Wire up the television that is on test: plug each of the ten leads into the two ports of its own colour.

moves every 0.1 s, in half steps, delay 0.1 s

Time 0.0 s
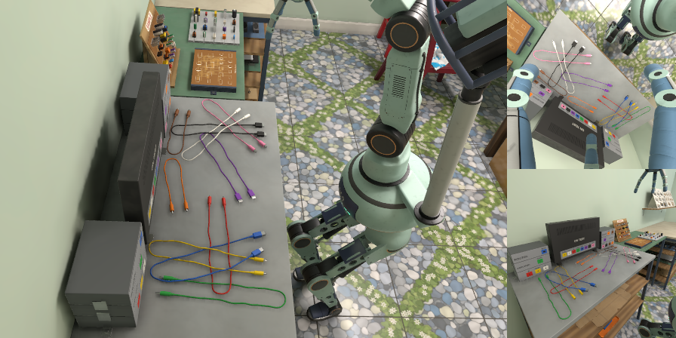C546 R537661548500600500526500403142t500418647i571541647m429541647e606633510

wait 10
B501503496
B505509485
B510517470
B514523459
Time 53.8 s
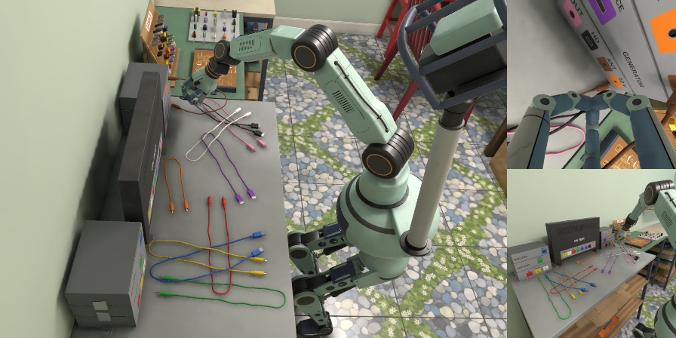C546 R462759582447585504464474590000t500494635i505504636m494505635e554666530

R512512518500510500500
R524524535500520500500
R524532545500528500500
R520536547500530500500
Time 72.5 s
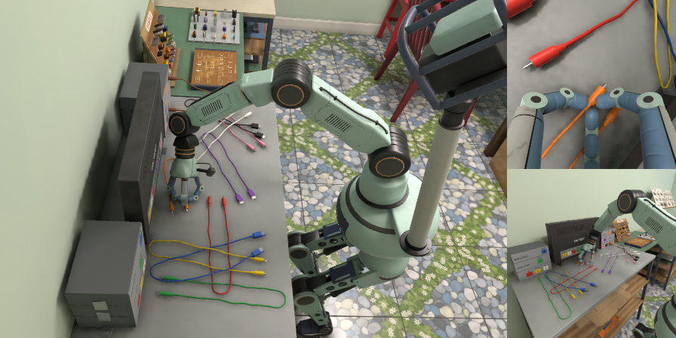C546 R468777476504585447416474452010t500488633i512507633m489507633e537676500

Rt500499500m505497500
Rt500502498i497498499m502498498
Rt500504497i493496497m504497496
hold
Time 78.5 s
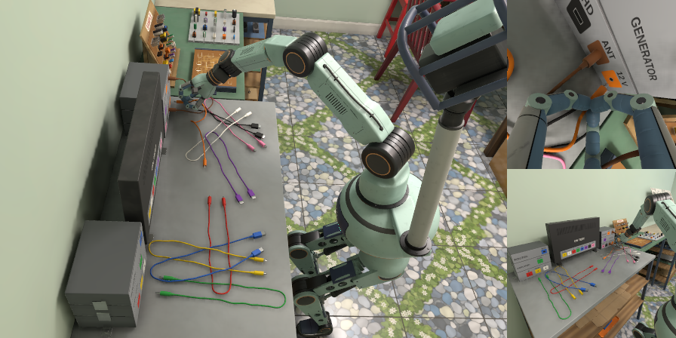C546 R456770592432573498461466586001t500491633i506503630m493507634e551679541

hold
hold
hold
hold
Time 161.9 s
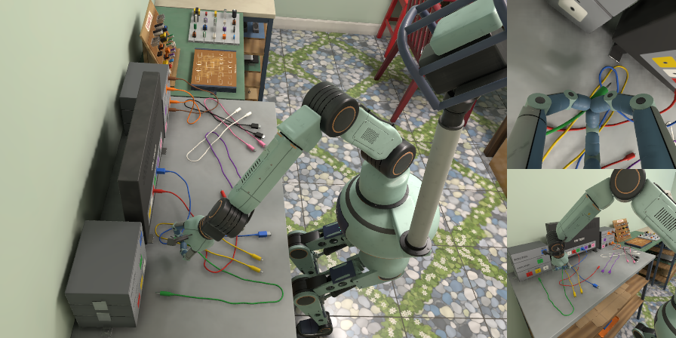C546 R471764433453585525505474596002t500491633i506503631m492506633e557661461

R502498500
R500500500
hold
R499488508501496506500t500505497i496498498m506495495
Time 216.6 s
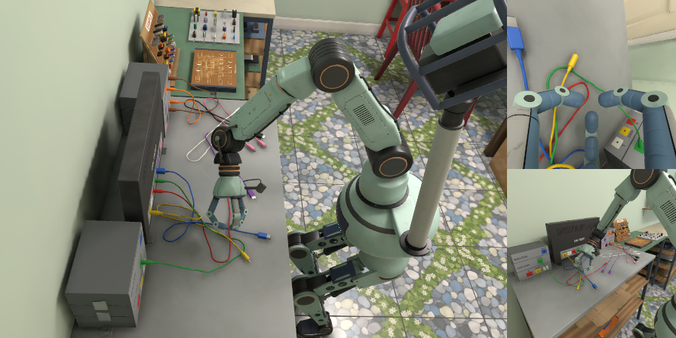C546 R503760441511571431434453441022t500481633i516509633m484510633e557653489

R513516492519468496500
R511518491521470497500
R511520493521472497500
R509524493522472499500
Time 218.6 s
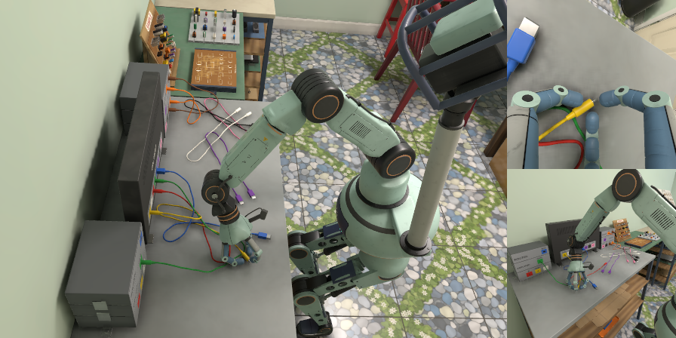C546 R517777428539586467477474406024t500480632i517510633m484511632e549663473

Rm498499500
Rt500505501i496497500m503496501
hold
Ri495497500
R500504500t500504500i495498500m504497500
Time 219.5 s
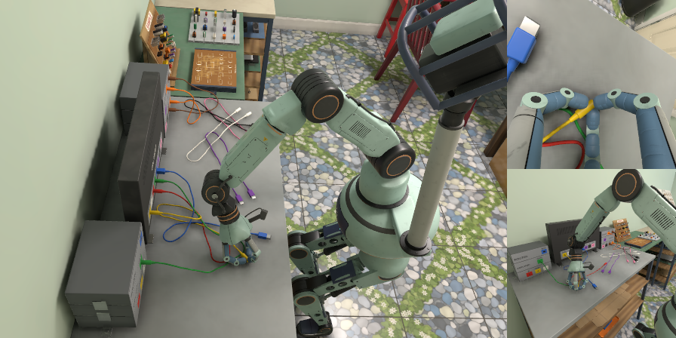C546 R517778428539586467477474406009t500486633i509506633m489508633e549663473

Rt500502499i498498498m503496498
Rt500505498i496498496m505496496
Rm505496497
Rm505496497
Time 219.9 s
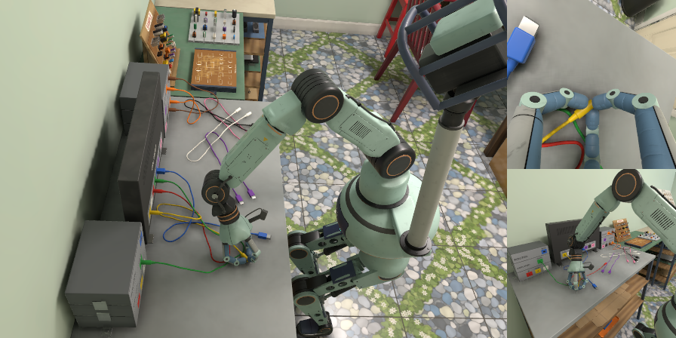C546 R517778428539586466477474406008t500487632i508504631m489508633e549663473

Rt500504498m506495496
R507500495i495498497m506494495
R513498490t500505497m507494494
R518496486
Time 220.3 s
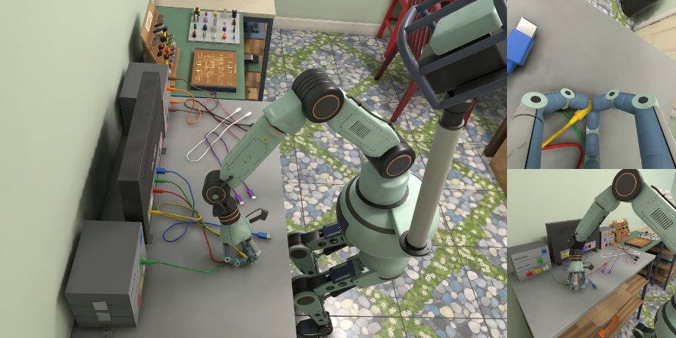C546 R518777427539586466477474406007t500487632i508504631m490508633e549663472

R518496484t500503498i497499499m505495496
R518500484
R516502486
R509502491i498500499
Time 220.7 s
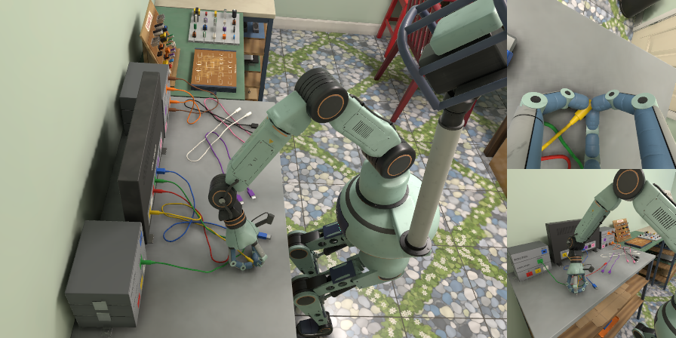C546 R522777424539586466477474406007t500487632i508504632m489508633e551662471

hold
R500500500
hold
Rm504496497
Rt500501500i499500500m501499499
Rt500499500i501501500m499501500
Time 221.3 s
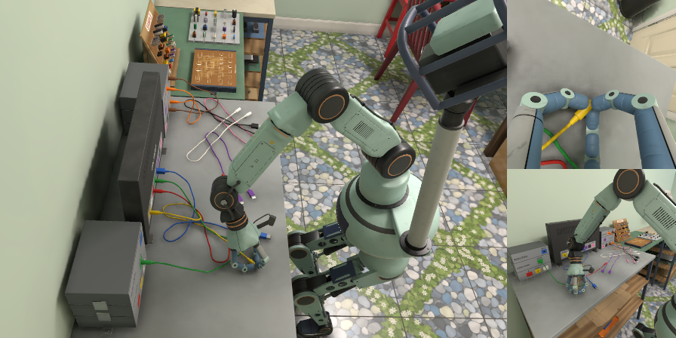C546 R522777423539586466477474406007t500487632i507504632m489508633e551661471

Rt500496500i503502500m497502500
Rt500494500i505503500m495502500
Rt500492500i509505501m493503500
Rt500495500m495501500
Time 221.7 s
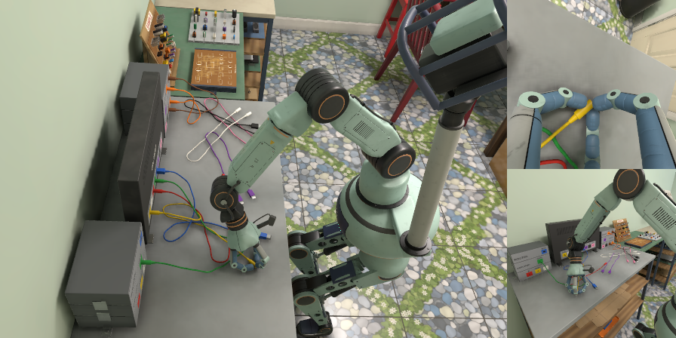C546 R522777423539586466477474406015t500483632i510506631m486510633e551661471

Ri506503501m496501500
Rm497500500
Rm497500500
Rt500500501
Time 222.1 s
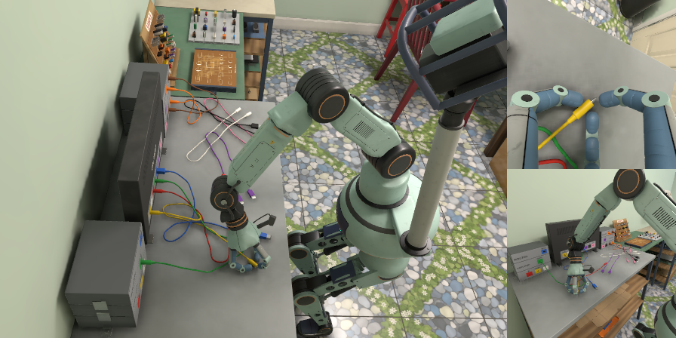C546 R522777423539586466477474406025t500479632i518510633m482511632e551661471

R500500500
hold
R491500507m498499501
R480500514498498498500m498500501
R476504515t500502499i497498498m502499499
R478508515t500503498i496498498m504498498
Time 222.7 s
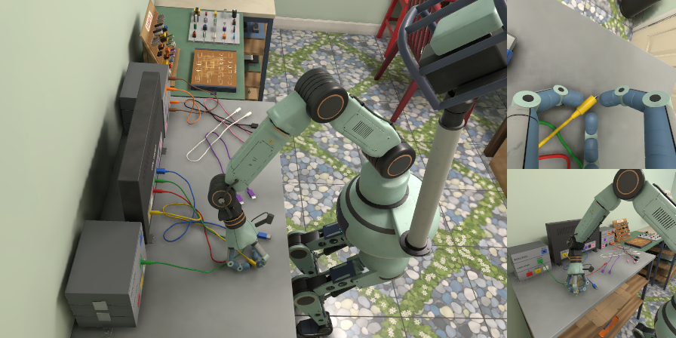C546 R519777425540585466477473406025t500479633i518510633m482510632e549663472

R487508508t500503498
R494506503i496498499m503497499
Rt500501500
Rt500501501i498499499
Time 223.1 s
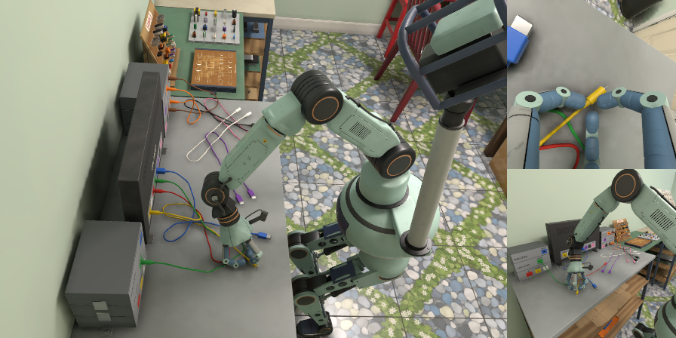C546 R517778427540585466477474406016t500483630i513508631m486509630e548664472

R500500500t500500501i501500500m499499501
R496478503498500502500t500499501i502501501
R489452507498498504500
R478438515497498506500t500497501i504502502m497502502
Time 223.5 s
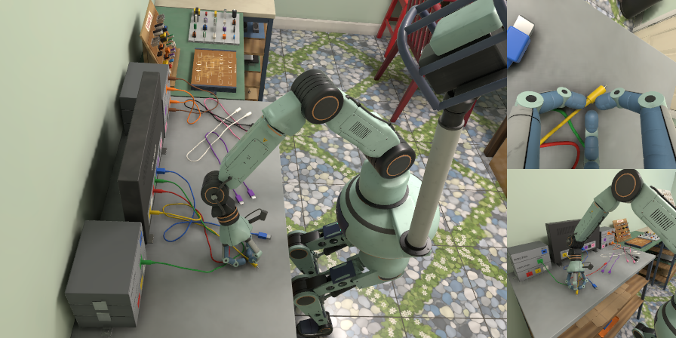C546 R516774427539585466478473406016t500483631i513507631m486508631e551661473

R469444520
R471480519500500498500t500498501
R478514513503498492500
R487520506
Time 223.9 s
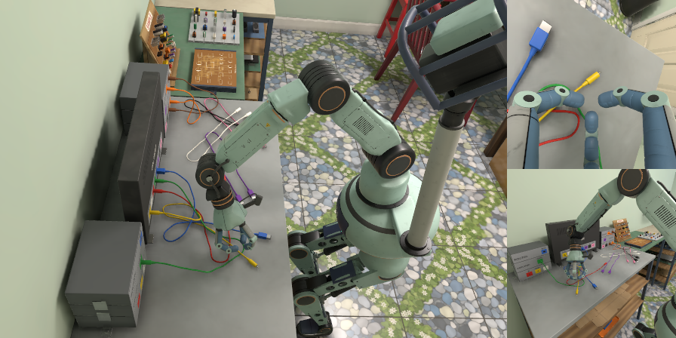C546 R510766431539585466479472406022t500481632i516509632m484509632e550662475

hold
R502500500
hold
R502502498
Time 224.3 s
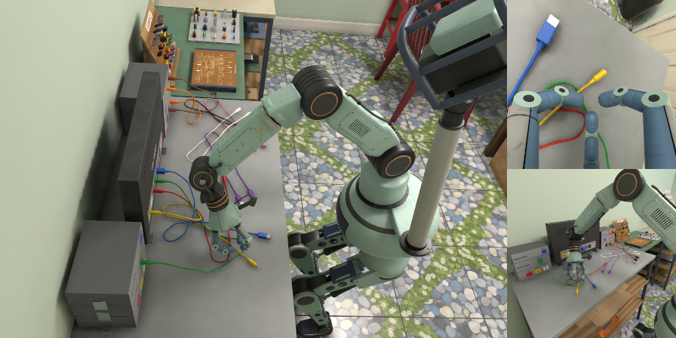C546 R510768432541585467479473406022t500481632i517509632m484510632e549663475

R515512492500502500500
R528520483500504500500
R533524480500506500500
R531526482500506500500
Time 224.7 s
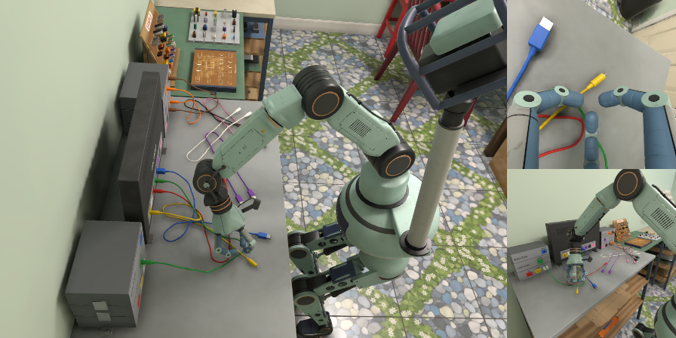C546 R514772429540585466476473407022t500481632i517509632m484510632e550662474

R522528487500504500500
R511526493
R504520499
R502514500
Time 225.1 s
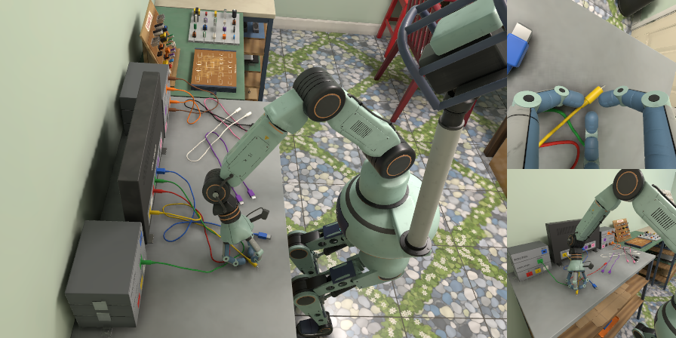C546 R517777427540585465475473407022t500481632i517509632m484510632e549663473

hold
hold
R500504502m499499501
R499502504t500505501i496498500m503497501
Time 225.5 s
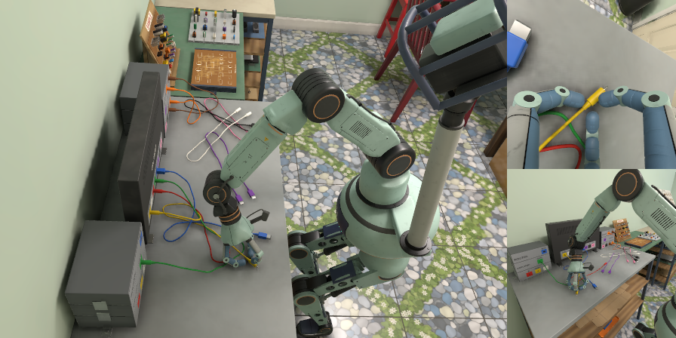C546 R517777427539585465474473407022t500482632i517509632m485511632e549663473

hold
Ri496498500m503496500
Rt500504500i496498500m504496500
Rt500504500i496498500m504496500
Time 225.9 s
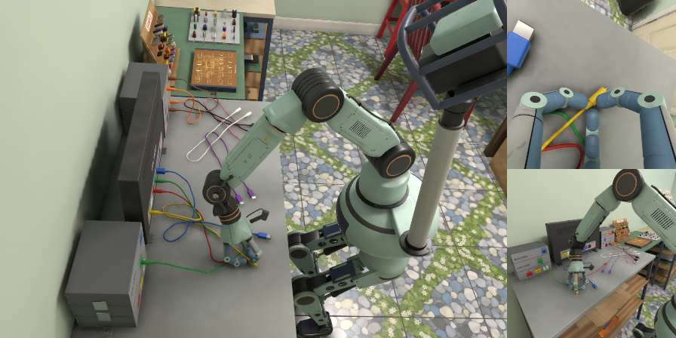C546 R517777428539585465474473407012t500487633i513507632m488508633e549663473

Rt500504500i496498500m504497500
Rt500504500i500501500m504497500
Rt500499500m505497500
Rt500502498i497498498m503498497
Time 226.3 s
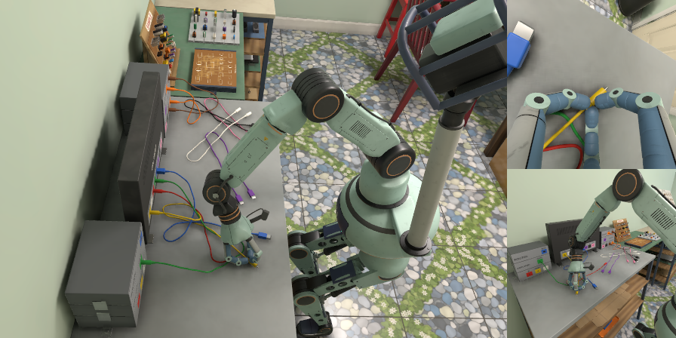C546 R517777428539585465474473407007t500489633i512507633m492505634e549663473

Rt500504497i494496497m505496496
hold
hold
hold
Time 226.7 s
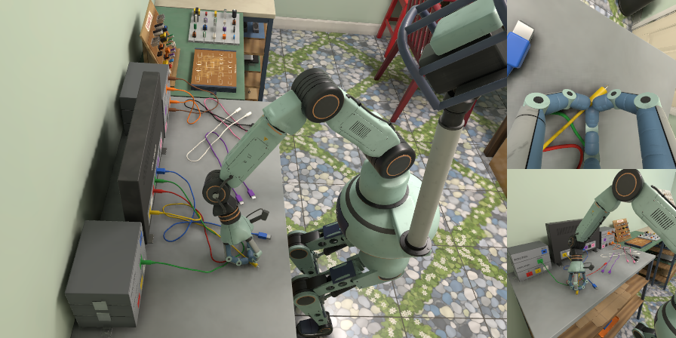C546 R517777428539585465474473407004t500490633i508504630m492506634e549663473

R500494500m505496496
R500488500
R500480500t500503498i500500501m504497497
R500474500
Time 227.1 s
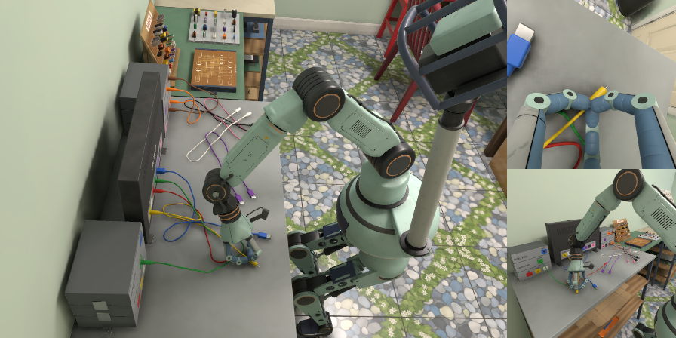C546 R517775428539585465474473407002t500490633i507503630m492506634e550662473

R500468500
R500462500
R500460500
R500460500
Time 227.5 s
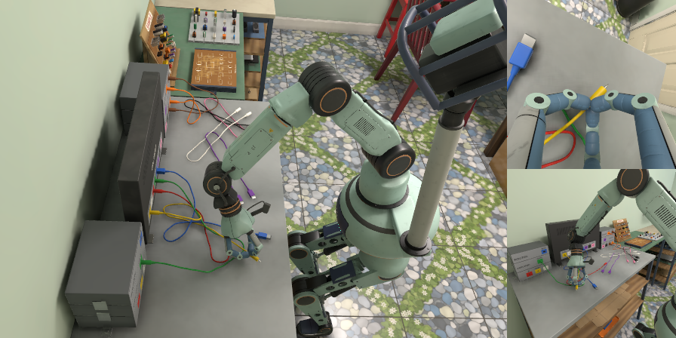C546 R517767428539585465474473407002t500490633i507503630m492506634e554658475

R500476500
hold
hold
hold
hold
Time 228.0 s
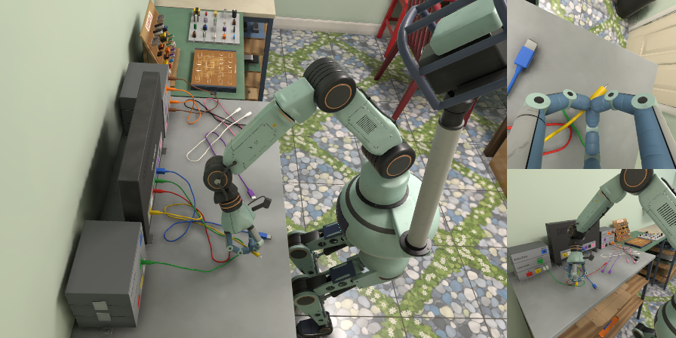C546 R517764428540585465474473407002t500490633i507503630m492506634e555657475

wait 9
R498490498490512497500t500504498i499500500m505496496
R498482498480524495500t500506496i496498498m507494493
R498482500476526495500t500507496m508494493
R496484498476528497500m508493493
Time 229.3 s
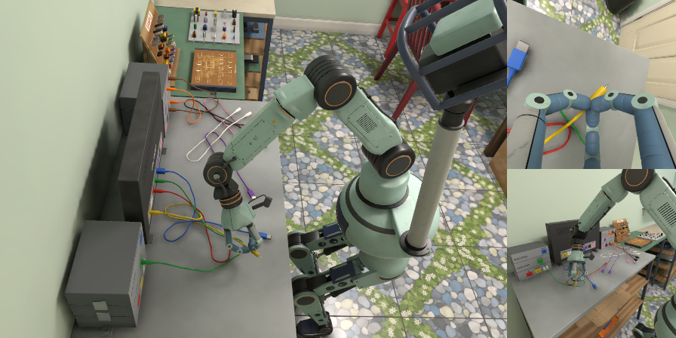C546 R517761427537580453463466414002t500490633i506503630m492506634e556655479

R495486495476528497500i496498498
R495486495476528495500
R493488495478530497500
R493488495480530497500
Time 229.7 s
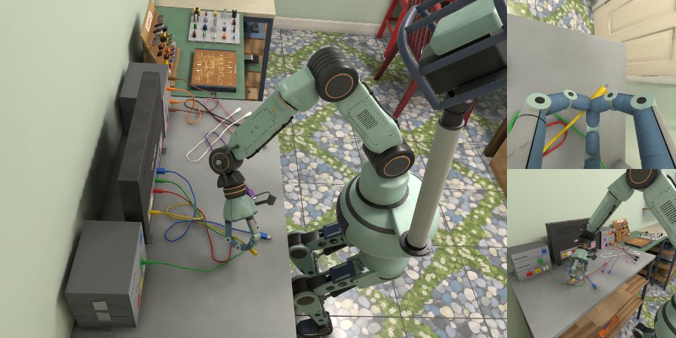C546 R516758425527569432445453431001t500491633i506503630m493507634e558653483

R493490493480530497500
R491490493480532497500
R491492493482532500500
R491492491484532500500
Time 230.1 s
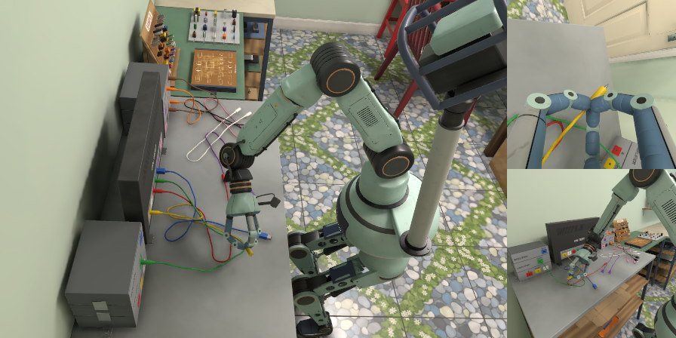C546 R513755424510557419430446453001t500491633i506503630m493507634e559651485

R491492491486534500500
R489494489486534500500
R489494489488534500500
R487494488490536503500
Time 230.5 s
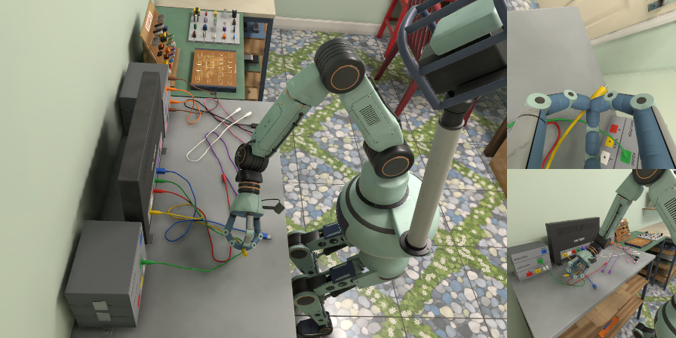C546 R511754421489548413422442478001t500491633i506503630m493507634e562649485

R486494486492536503500
R486496484494536503500
R484498486498536504500
R484500486499536504500t500508495i495497497m510492492
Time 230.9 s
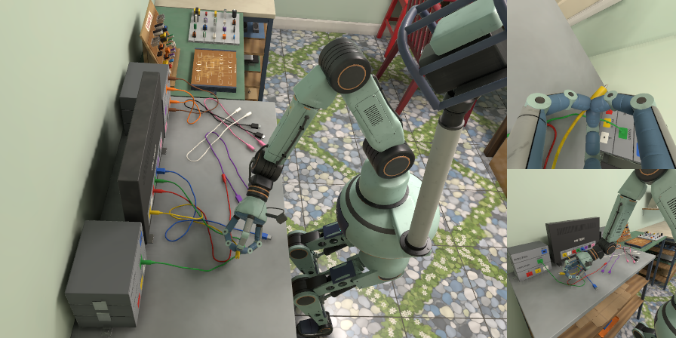C546 R506753418462543418421439506001t500491633i506503630m493507634e565648482

R484500486501534504500i494497496m511492491
R482502486501532504500t500509494i493496495m512491490
R482504486504532502500m511491490
R482506486506532501500m512490490
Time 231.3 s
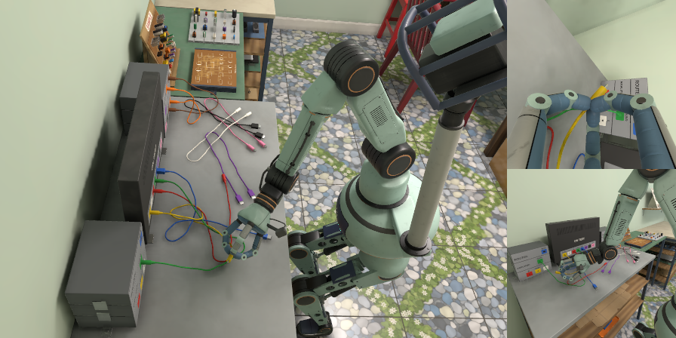C546 R503753415444542429425438522001t500491633i506503630m493507634e567647477

R482506486506532501500
R482506486506530501500
R480508485506530497500t500510493
R480508485505532495500
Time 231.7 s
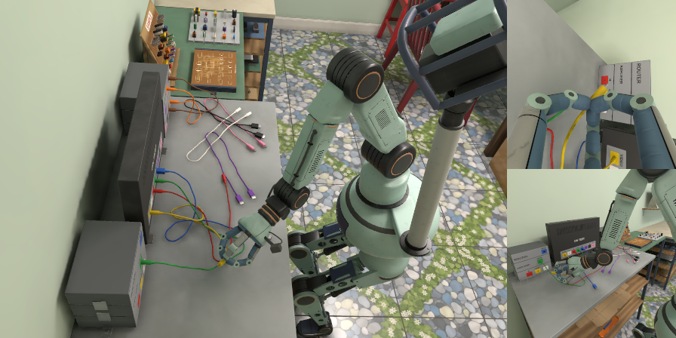C546 R498755412430545445432436535001t500491633i506503630m493507634e568648471

R480510485505532495500
R480512485503532492500
R480514485501532490500t500509494m511491490
R479516487502532488500t500508495i494497496m510492491
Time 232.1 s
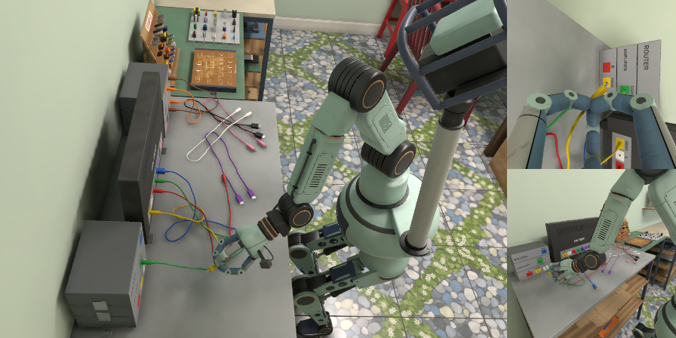C546 R494757409422551464438439550001t500491633i506503630m493507634e568650464

R479518487500534486500t500507495i495498497m509492492
R479518487496534485500t500508495i495497497
R477520489494532483500
R477520491492532483500t500507495
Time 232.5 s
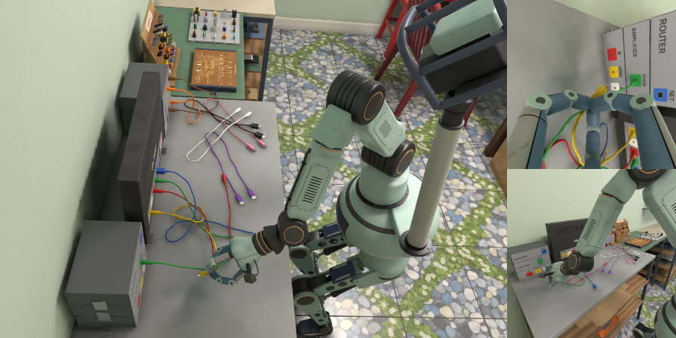C546 R489761407421559483446446565001t500491633i506503630m493507634e567654457

R477522491490532483500
R475524491488530482500
R472526494486528480500
R466524496488526482500
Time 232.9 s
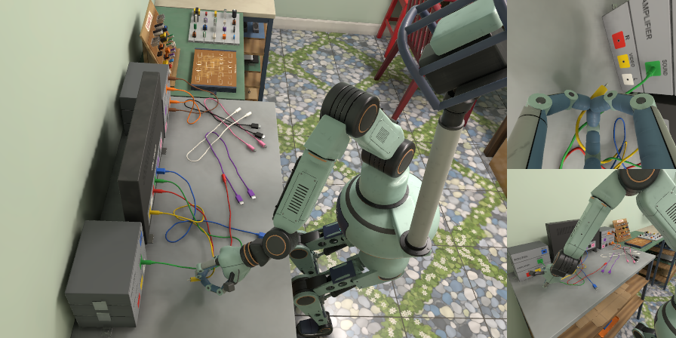C546 R484767405427569495456459580001t500491634i506503630m493507634e563659453

R446520497491518489500
R425516501
R421510502
R431506501t500508494i494497496m510491491
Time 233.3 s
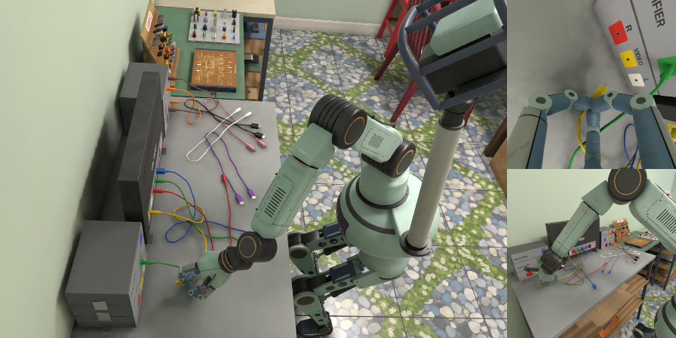C546 R471771404432574499462466586001t500491634i506503631m493507634e556667451

R448504499t500509494i493496495m511491490
R460502499t500508494i494497496m510491491
R480500499t500507495i495497497m509492492
hold
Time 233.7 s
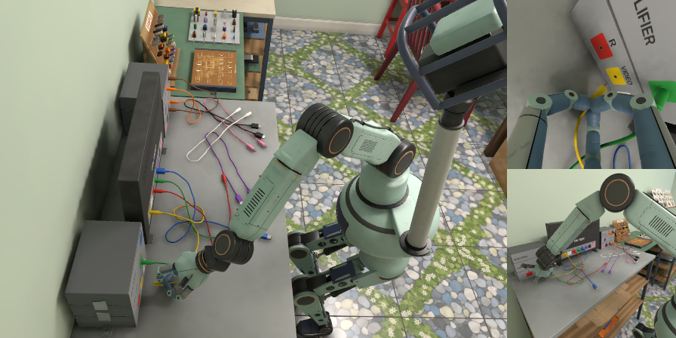C546 R460771404432573499462466586001t500491634i506503631m493507634e552672451

hold
R500500500
hold
R494500499500504500500
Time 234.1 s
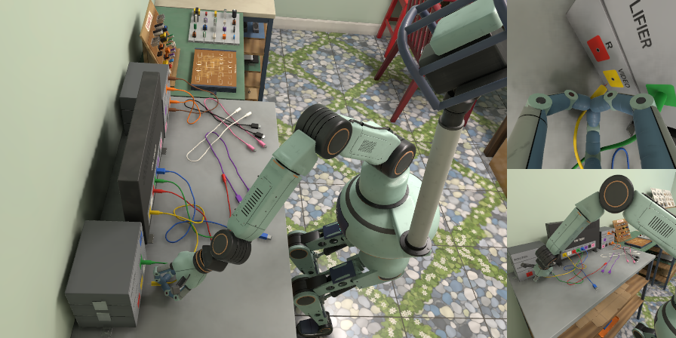C546 R460771404432573499462466586001t500491634i506503631m493507634e552672451

R484500498498512500500
R480502497498514500500
R486504502
R491506505
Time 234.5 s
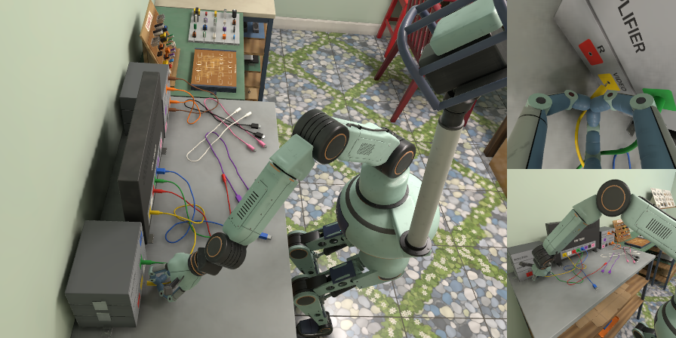C546 R456772404432573503468467589001t500491634i506503631m493507634e550675449

R493506505
R494504503500500502500
R494500499499500504500
R492496497501500506500t500508494i494497496m510491491
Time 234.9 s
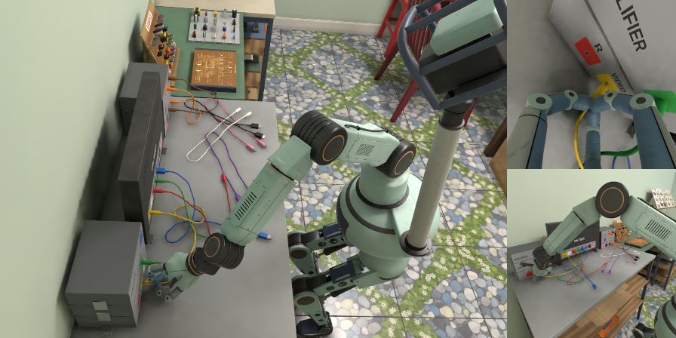C546 R455772405431572503469467589001t500491634i506503631m493507634e550675449

R491492495501500508500t500509494i493496495m511491490
R491492495499500508500t500510493i492496494m512490489
hold
hold
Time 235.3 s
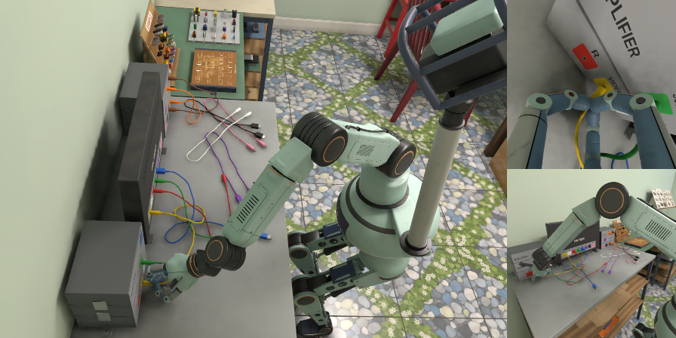C546 R454771404428569503470465589001t500491633i506503631m493507635e550676448

hold
hold
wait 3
R492500501501500506500
R488500500502500512500t500513490i488493490m517488484
